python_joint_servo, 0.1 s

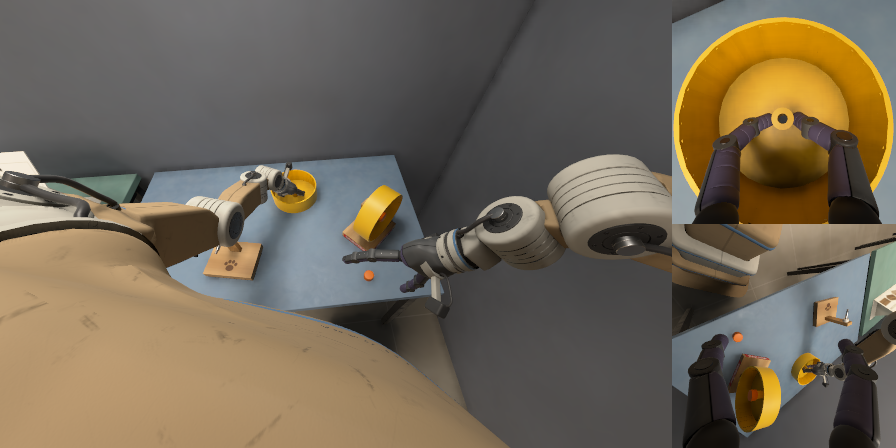R joints 85 16 -90 116 -58 0 85, 254 30 299, -16 52 -84, -20 81 55, 126, tips 0 -74 146, 0 74 147. L joints 29 15 14 38 -13 -37 93, 533 460 24, 51 9 -85, 17 -99 0, 18, tips 0 16 146, 0 -18 146. Torso joints 665. Base. Camera 78 34 721, 48 25 -84, 46 -89 0
right.servo_j([1.492, 0.273, -1.572, 2.025, -1.008, -0.003, 1.479])
right.gripper.move(0.126)
right.move_thumb(0.000, -0.074, 0.146)
right.move_index(0.000, 0.074, 0.147)
left.servo_j([0.512, 0.259, 0.240, 0.656, -0.219, -0.652, 1.619])
left.gripper.move(0.018)
left.move_thumb(0.000, 0.016, 0.146)
left.move_index(0.000, -0.018, 0.146)
torso.move(0.665)
base.move(0.000, 0.000, 0.000)

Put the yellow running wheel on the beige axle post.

right.servo_j([1.492, 0.273, -1.572, 2.026, -1.008, -0.004, 1.480])
left.servo_j([0.509, 0.259, 0.241, 0.664, -0.220, -0.657, 1.620])
left.gripper.move(0.002)
left.move_thumb(0.000, -0.009, 0.132)
left.move_index(0.000, 0.020, 0.124)
